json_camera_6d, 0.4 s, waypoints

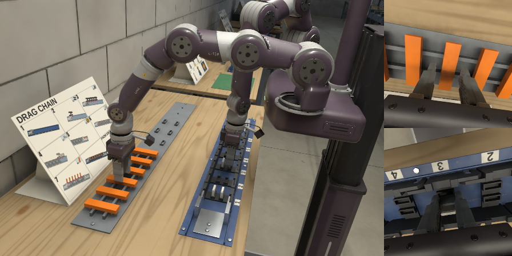R 140 116 1171, -7 90 44, -25 41 -88, 27. L -224 146 1036, -7 90 44, -26 41 -88, 42. Base. Camera 656, 7 -90 -44
{"right": {"position": [0.140, 0.116, 1.171], "rotation": [0.966, 0.172, -0.191, -0.247, 0.408, -0.879], "gripper": 0.027}, "left": {"position": [-0.224, 0.146, 1.036], "rotation": [0.964, 0.177, -0.199, -0.256, 0.407, -0.877], "gripper": 0.042}, "base": [0.000, 0.000, 0.000]}

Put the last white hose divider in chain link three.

{"right": {"position": [0.140, 0.128, 1.181], "rotation": [0.966, 0.172, -0.191, -0.247, 0.408, -0.879], "gripper": 0.000}, "left": {"position": [-0.226, 0.166, 1.043], "rotation": [0.965, 0.176, -0.196, -0.253, 0.412, -0.875], "gripper": 0.042}, "base": [0.000, 0.000, 0.000]}
